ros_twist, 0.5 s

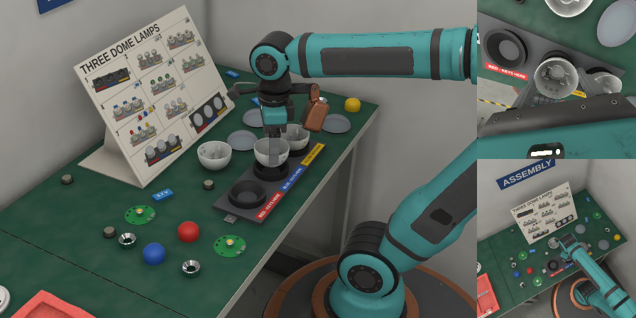R 296 109 875, 0 0 -100, 80 -60 0, 77. Camera -503 890 1612, 63 -54 -57, -65 -76 0

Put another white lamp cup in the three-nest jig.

twist: {linear: {x: 0.001, y: 0.001, z: -0.037}, angular: {x: 0.00, y: 0.00, z: 0.00}}
gripper: {position: 0.073}
